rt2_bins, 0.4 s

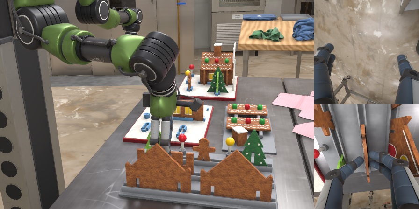R 483 -338 955, 0 -5 -100, 0 -100 5, 12, tips 0 -15 146, 12 14 147, -12 15 146. L 134 596 911, 6 38 -92, -14 -91 -39, 126, tips 0 75 145, 12 -74 147, -12 -74 147. Base. Camera 653 -1046 1334, -24 91 -35, 97 24 -3

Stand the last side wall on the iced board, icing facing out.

0 128 128 127 128 128 128 255 128 132 128 128 125 128 128 125 128 128 128 128 128 128 128 0 128 128 128 128 128 128 128 128 128 128 128 128
